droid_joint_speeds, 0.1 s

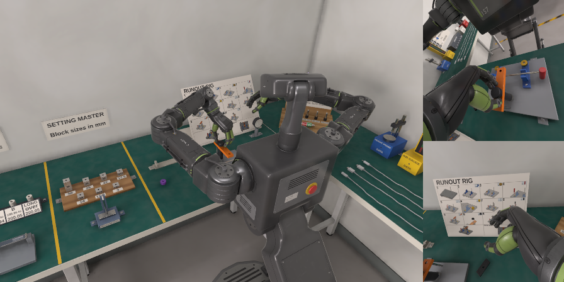R joints 104 75 -93 119 78 -48 80, 501 -232 203, 17 62 -76, 96 -27 0, 45, tips 15 17 124, 24 76 126, 6 76 126, -10 40 66, -21 39 60. L joints 96 15 -90 76 132 -92 -88, 410 -8 126, -1 0 -100, 88 48 0, 31, tips 15 -23 125, 24 -69 125, 6 -68 124, -10 -43 56, -22 -42 51. Torso joints 370. Base. Camera -506 581 882, 71 -42 -57, -49 -87 2

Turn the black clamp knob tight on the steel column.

[0.02, 0.00, 0.01, -0.02, 0.04, -0.02, -0.03, 0.53, 0.000, 0.000, 0.000, 0.000, 0.000, 0.000, 0.000, 0.000, 0.000, 0.000, 0.000, 0.000, 0.000, 0.000, 0.000, 0.19, 0.55, -0.20, 0.77, -0.14, 1.20, 1.53, 0.58, 0.000, 0.000, 0.000, 0.000, 0.000, 0.000, 0.000, 0.000, 0.000, 0.000, 0.005, 0.016, 0.005, 0.015, 0.016, -0.012, 0.000, 0.000, 0.00]
